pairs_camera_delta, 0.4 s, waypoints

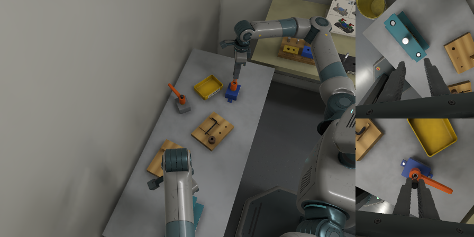R 285 -213 1535, 1 61 80, 7 -79 60, 13. L 14 250 1075, 6 51 86, -62 -65 44, 40. Camera 1370, -6 -51 -86

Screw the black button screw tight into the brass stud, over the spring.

R: position x=-2 y=+6 z=+9 rotation rx=+0.2 ry=-2.9 rz=-4.2 grip=-13 | L: position x=+0 y=+1 z=+0
